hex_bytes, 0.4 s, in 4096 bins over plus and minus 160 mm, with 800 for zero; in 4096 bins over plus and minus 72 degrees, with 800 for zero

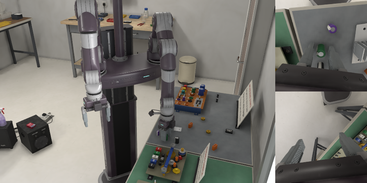R -196 693 1009, 0 100 0, 91 0 40, 94. L 142 915 1170, 0 100 0, 57 0 82, 38. Base. Camera 938, -1 47 88, 100 1 0

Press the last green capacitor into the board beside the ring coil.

8008008008008008000008027FA7F8800800800FF0800800800
